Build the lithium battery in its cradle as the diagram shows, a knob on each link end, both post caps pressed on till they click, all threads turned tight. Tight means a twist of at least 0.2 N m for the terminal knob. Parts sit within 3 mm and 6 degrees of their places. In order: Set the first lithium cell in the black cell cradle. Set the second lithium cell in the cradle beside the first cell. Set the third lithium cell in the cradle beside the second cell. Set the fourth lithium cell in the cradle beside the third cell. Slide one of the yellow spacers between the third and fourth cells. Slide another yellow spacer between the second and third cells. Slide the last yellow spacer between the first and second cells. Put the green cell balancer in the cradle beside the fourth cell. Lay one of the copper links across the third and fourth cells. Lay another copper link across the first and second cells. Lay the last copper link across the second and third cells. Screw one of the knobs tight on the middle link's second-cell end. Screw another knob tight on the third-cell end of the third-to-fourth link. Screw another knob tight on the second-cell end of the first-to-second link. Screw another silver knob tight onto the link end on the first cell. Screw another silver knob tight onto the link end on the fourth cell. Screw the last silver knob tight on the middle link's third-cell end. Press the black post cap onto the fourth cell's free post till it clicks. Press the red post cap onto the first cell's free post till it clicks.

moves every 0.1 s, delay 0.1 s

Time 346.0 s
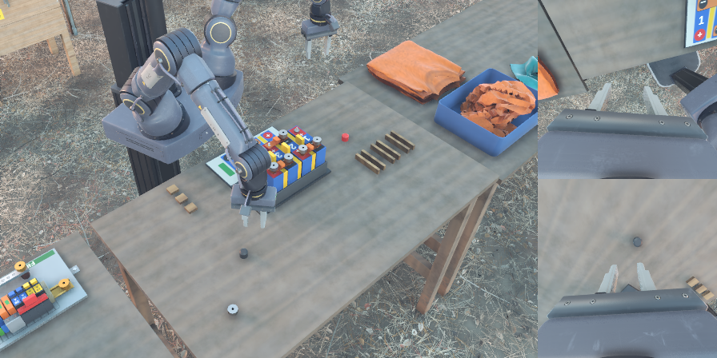C546 R489776471500600500400500498034e445673516 L541751643500600500407500464058e483654679

R488514456499466500505
R487515455499465500500
R487514457500466499500
R487514457500466500500
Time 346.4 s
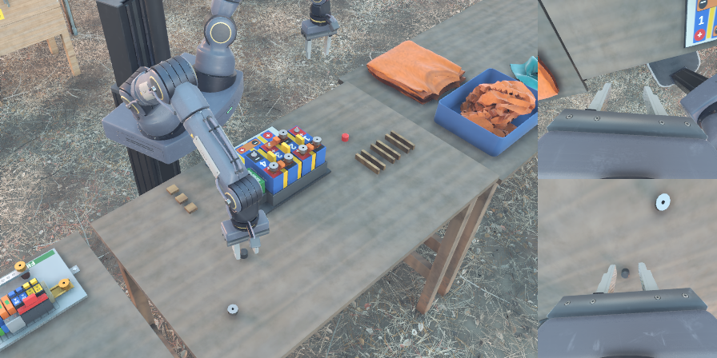C546 R485782454500600500410500456039e443681507 L541751643500600500407500464058e483654679

R487515455499466500500
R488515456499466500500
R488514458500467500503
R490510467499474500500
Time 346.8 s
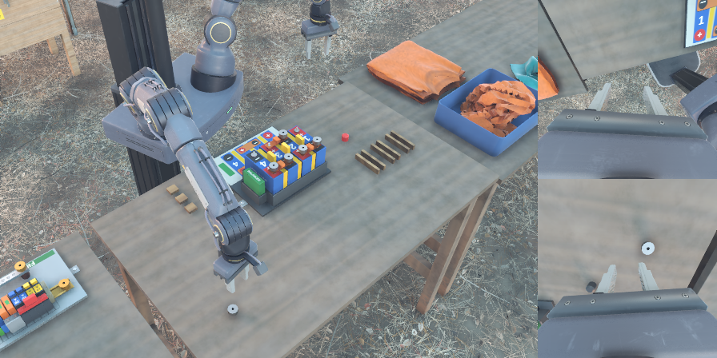C546 R479789433500600500446500416039e440701493 L541751642500600500407500464058e483654679

R493508476499481500500
R497505488499490500500
R499505497500497500503
hold
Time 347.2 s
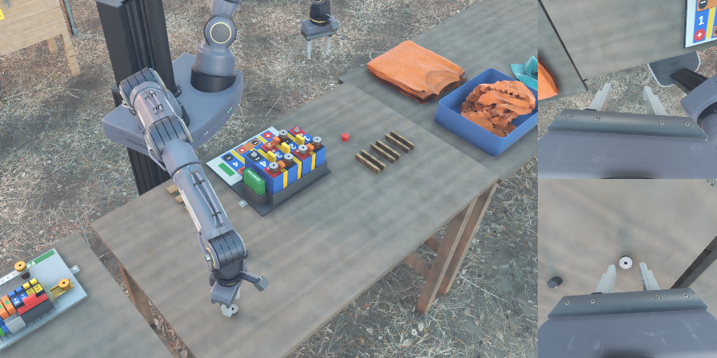C546 R476792425500600500467500406042e440710490 L541751642500600500407500464058e483654679

hold
R500498501499500499500
hold
hold
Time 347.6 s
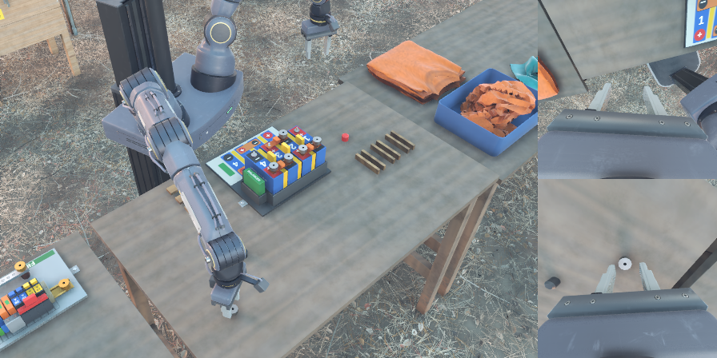C546 R476793425501600500467500406042e439710490 L541751642500600500407500464058e483654679

hold
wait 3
R500499502
hold
hold
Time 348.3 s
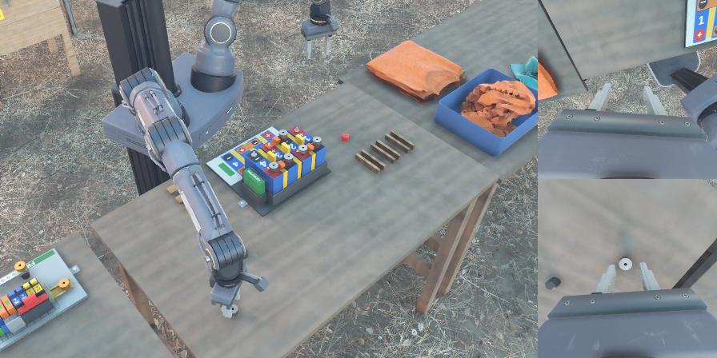C546 R477793425501600500467500406042e440710490 L541751642500600500407500464058e483654679

hold
R500505503500497501500
R501512504500495501500
R501515504500496500500
R500512502500498500500
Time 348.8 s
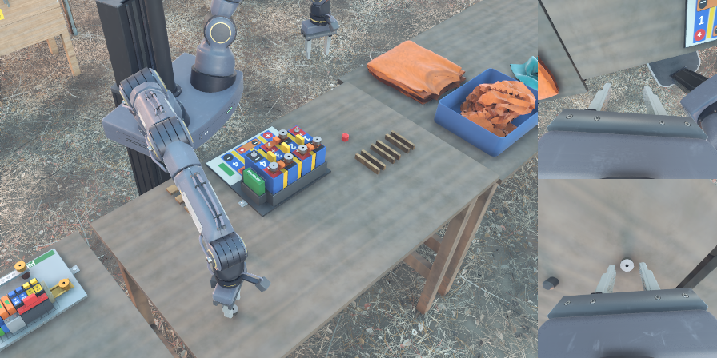C546 R477796426500600500470500404042e440711490 L541751642500600500407500464058e483654679

R499507501
R499503501
hold
R499498501500500500460
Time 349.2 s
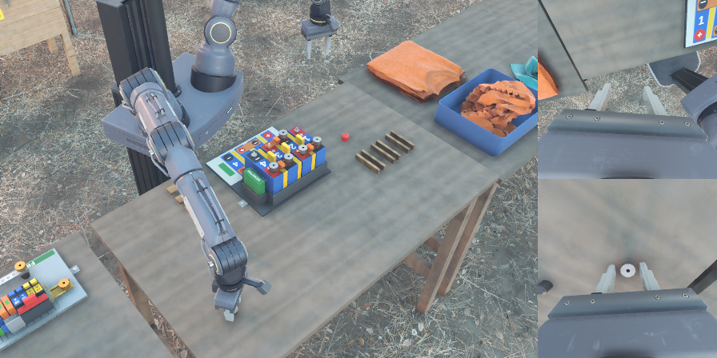C546 R477800426500600500472500404042e441713489 L541751642500600500407500464058e483654679

R500498501500500500460
R500499501500500500460
hold
R499499501500500499473
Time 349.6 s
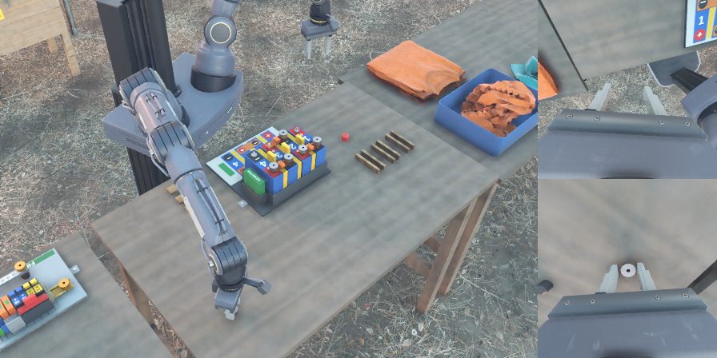C546 R477800426499600500472500404027e441713490 L541751642500600500407500464058e483654679

hold
hold
hold
R500488502499499500500
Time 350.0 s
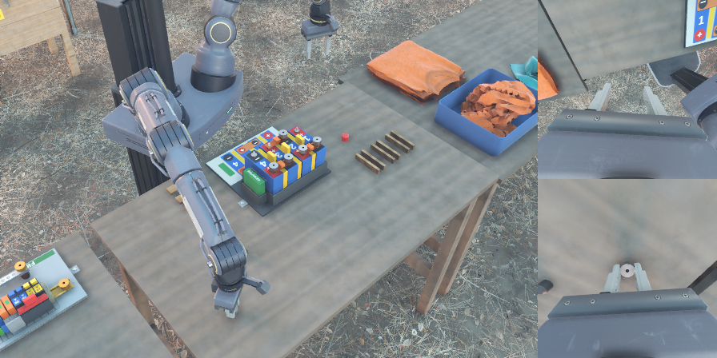C546 R477800426500600500472500404024e440713489 L541751642500600500407500464058e483654679

R500476506499496500500
R503470520500486500500
R505473535501475501500
R508477544500469501500
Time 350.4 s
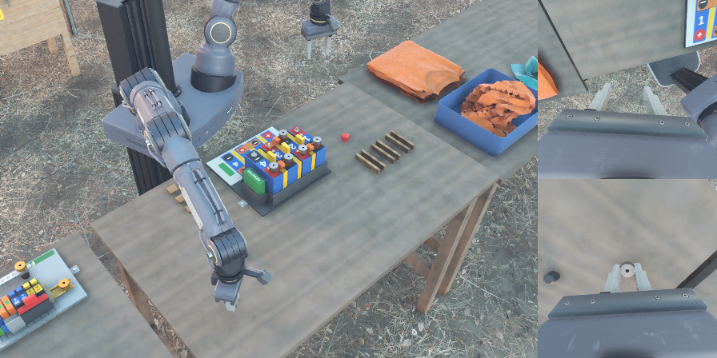C546 R478792429500600500481500402024e439704491 L541751642500600500407500464058e483654679

R508481546500466500500
R507483546501466500500
R508483547501466500500
R508483547500465500500
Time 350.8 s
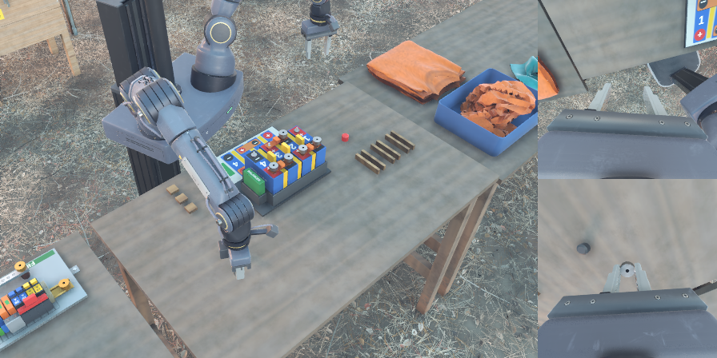C546 R481784447500600500528500404024e435687499 L541751643500600500407500464058e483654679

R508484546500466500500
R508484546500466500500
R507483547501466501500
R508483547501466500500
